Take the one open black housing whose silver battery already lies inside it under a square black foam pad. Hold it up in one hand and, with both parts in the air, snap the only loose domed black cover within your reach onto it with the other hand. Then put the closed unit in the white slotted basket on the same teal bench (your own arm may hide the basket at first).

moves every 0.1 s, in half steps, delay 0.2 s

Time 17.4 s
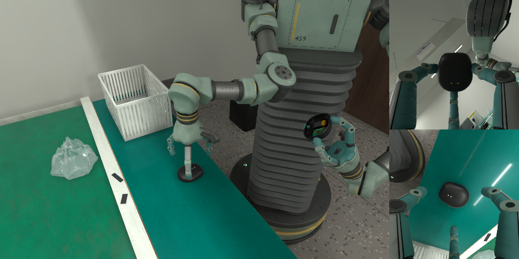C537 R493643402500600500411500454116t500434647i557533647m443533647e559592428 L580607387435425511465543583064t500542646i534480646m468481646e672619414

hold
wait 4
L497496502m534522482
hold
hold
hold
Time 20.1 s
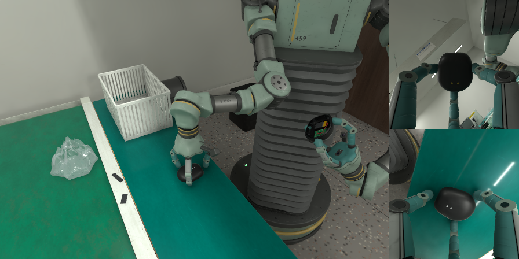C537 R493655402500600500410500455083t500447646i543524646m460523646e557600432 L580608387435425511465543583064t500543646i534480646m468481646e672620415

Rt500505500i496497500m504497500
Rt500505500i496497500m504498500
Rt500505500i500501500m500501500
Rt500505500i500501500
Rt500506499i491496499m509496498
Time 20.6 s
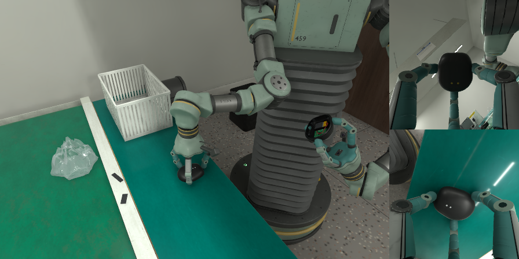C537 R493655402500600500410500455073t500454646i540522647m464520647e557600432 L580608387435425511465543583064t500543646i534480646m468481646e672620415

Rt500513497i480488495m520488494 L499496503
Rt500519495i471483490m529482489
Rt500519495
Rt500519495i473486491m528485489
R501490502 L496496505
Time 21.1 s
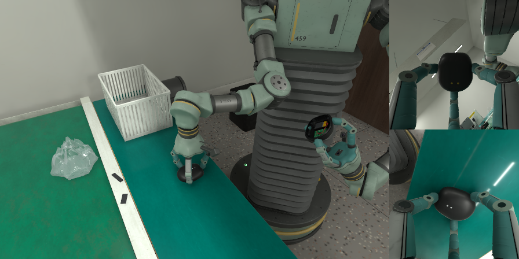C537 R493655402500600500410500455068t500458646i538521646m465519646e557600432 L580608387435425511465543583064t500543646i534480646m468481646e672620415

R501470502 L486492508
R500442500 L472486512
R497408499499498498500 L455480517
R495382496497494495500e489410462 L442476523
R491364489494490490500e477386458 L427470527
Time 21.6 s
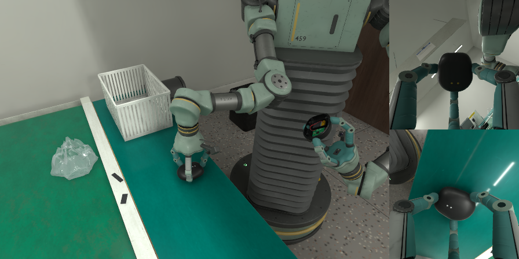C537 R493651402500600500410500456067t500458646i537521646m465519646e558598431 L579607388435425511465543583064t500543646i534480646m468481646e671620414

R487360482492484482500i473487491m529486489 L418466530t500468489i467526482m532522483
R481370476488478475500 L411464529
R478382471484474470500 L407464532
R477396472482470466500 L405464533
R482400481481470465500i472488491 L406462534
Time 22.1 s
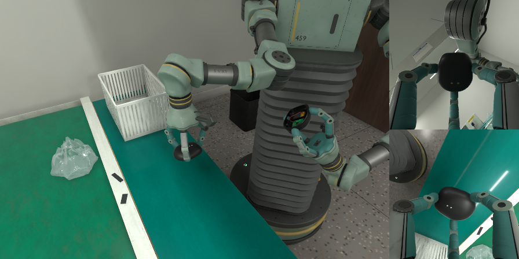C537 R492627399508600496414505449067t500458646i537521646m465519646e553577423 L565602392435425511465543583064t500543646i534480646m468481646e662619414

R487394494480468463500 L408462533
R496382509480470463500 L408460533
R505370525481470465500 L410460532
R512362537483472468500 L413460530
R519358544484474470500 L418462530
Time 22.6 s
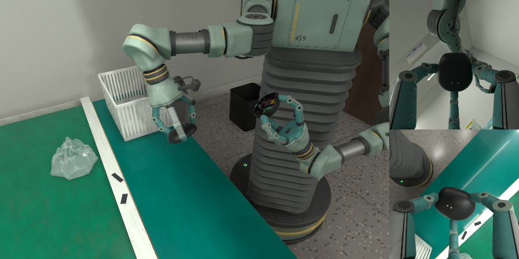C537 R489606396534593488430517431067t500458646i537521646m465519646e537552423 L546595398435425511465543583064t500543646i534480646m468481646e648619414

R525360550486474473500 L425464526
R534368554486476473500 L431464524
R545384552488478475500 L439466519
R561412548489480477500 L448468519
R571446537491482480500 L455472515
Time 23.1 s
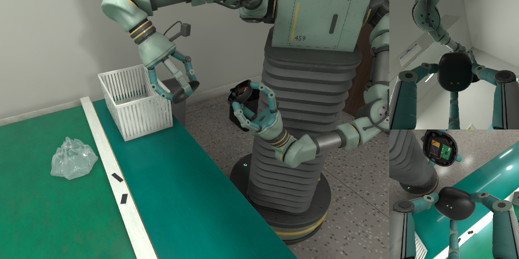C537 R493579404554583486447521418067t500458646i537521646m465519646e528522432 L529589404435425511465543583064t500543646i534480646m468481646e633616415

R573484522494486485500 L463472512
R566510510i472489491m529487489e535492496 L471476510
R550524503 L478478506
R535522500499498498500 L484484505
L493488504
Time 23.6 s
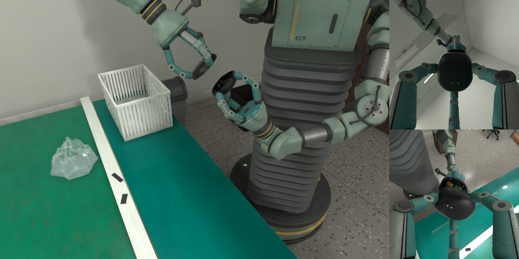C537 R505569410566574488460521411067t500458646i537521646m465519646e532509438 L519583407435425511465543583064t500543646i534480646m468481646e625613417

R510504501
R505500501 L502494503
Lm531522484
Rm529488490
hold
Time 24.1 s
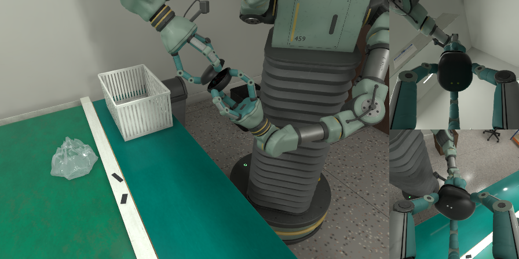C537 R509572410567574488461521410067t500459646i537522646m465520646e535509437 L517582407435425511465543583064t500543646i534480646m468481646e623612417

hold
hold
R505496501 L507496500
hold
hold
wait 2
